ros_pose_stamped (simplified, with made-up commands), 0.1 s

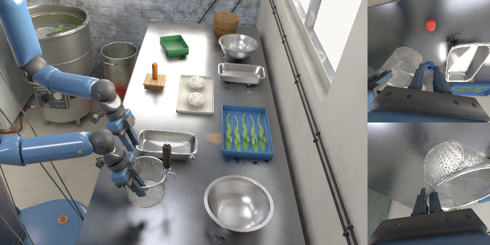R 547 -136 894, 49 -4 -87, 16 99 5, 10. L 487 39 925, 41 -14 -90, 32 95 0, 25. Base. Camera 697 -864 1796, -3 77 -64, 100 7 4
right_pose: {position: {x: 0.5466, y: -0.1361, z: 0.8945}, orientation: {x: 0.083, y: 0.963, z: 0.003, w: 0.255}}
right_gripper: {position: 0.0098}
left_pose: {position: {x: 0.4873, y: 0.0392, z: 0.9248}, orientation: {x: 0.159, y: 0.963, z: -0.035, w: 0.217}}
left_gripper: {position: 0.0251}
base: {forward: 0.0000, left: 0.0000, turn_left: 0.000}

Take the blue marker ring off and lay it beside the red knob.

right_pose: {position: {x: 0.5469, y: -0.1364, z: 0.8937}, orientation: {x: 0.081, y: 0.963, z: -0.002, w: 0.256}}
right_gripper: {position: 0.0000}
left_pose: {position: {x: 0.4814, y: 0.0440, z: 0.8755}, orientation: {x: 0.144, y: 0.965, z: -0.032, w: 0.218}}
left_gripper: {position: 0.0000}
base: {forward: 0.0000, left: 0.0001, turn_left: 0.000}
